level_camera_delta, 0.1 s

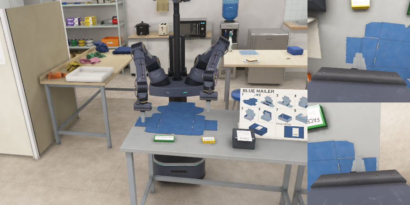R -110 855 1727, -3 99 -12, -98 0 20, 0. L 315 792 1709, -3 99 -11, -98 -1 19, 0. Base. Camera 912, -2 39 92, 100 5 0

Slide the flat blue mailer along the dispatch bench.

R500503500500500500500 L482542451498501499501 B500500500
